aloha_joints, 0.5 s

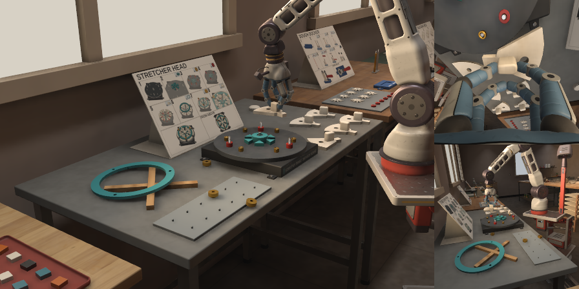R joints 28 16 115 -12 53 29, 676 -246 136, -12 -12 -98, 66 -75 1, 27, tips 18 -20 147, 18 23 147, -18 6 141, -18 -6 142. Torso joints 373. Base. Camera 771 1427 584, 7 -94 -34, -100 -7 -2
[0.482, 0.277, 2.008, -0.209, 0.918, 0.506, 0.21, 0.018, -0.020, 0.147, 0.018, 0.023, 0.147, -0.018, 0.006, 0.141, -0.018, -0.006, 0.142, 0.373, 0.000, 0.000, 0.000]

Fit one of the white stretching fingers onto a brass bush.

[0.284, 0.372, 1.879, -0.153, 0.997, 0.869, 0.09, 0.018, -0.002, 0.140, 0.018, -0.004, 0.136, -0.018, -0.003, 0.137, -0.018, 0.003, 0.138, 0.373, 0.000, 0.000, 0.000]
